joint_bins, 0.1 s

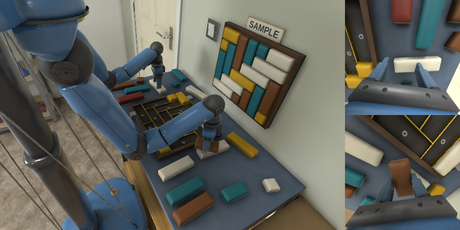R joints 6 14 104 2 -114 37, 513 -255 86, 7 3 -100, 68 73 6, 48. L joints 10 16 99 0 -115 -18, 512 290 72, 0 0 -100, 15 99 0, 71. Torso joints 845. Base. Camera 99 -677 741, 36 66 -66, 89 -45 4

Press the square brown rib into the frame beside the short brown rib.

119 119 140 128 128 122 102 135 127 129 129 128 117 192 128 128 128 128
